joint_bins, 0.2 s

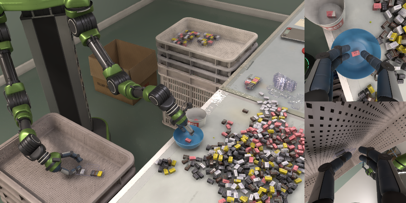R joints -17 37 59 32 -60 -134, 671 140 725, -21 84 -50, -88 5 47, 16, tips 0 -17 145, 12 16 147, -12 16 147. L joints 31 46 68 -15 -68 164, 655 661 820, -14 40 -91, 91 41 4, 25, tips 0 22 145, 12 -20 146, -12 -21 147. Torso joints 409. Camera 1771 403 1880, -79 7 -61, 14 99 -6

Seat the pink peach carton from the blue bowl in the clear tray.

128 128 128 128 128 128 41 128 128 128 128 128 128 128 128 128 128 125 125 127 134 130 50 128 128 128 128 128 128 128 128 128 128
